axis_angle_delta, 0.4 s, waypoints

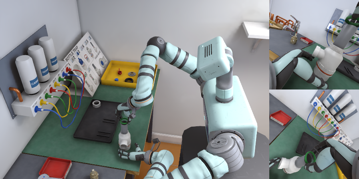R 489 -8 190, -1 -1 -100, 88 -47 -1, 34, tips 12 12 104, 17 60 105, 4 58 106. L 468 21 27, 54 -78 -32, -83 -56 0, 80, tips 13 7 104, 17 -86 105, 4 -85 105. Base. Camera 343 818 991, 9 -80 -60, -99 -11 0

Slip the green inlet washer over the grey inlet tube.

right position: 0.1 -0.1 -0.7; rotation: -0.70 0.72 0.00 1.8; gripper: 1.9; thumb: 0.1 0.9 -0.1; index: 0.0 -0.5 -0.1; middle: -0.1 -0.3 -0.1
left position: 0.0 0.0 0.0; gripper: 8.0; thumb: 0.0 0.1 0.0; index: 0.0 -0.1 0.0; middle: 0.0 0.0 0.0
base: 0.0 0.0 0.0
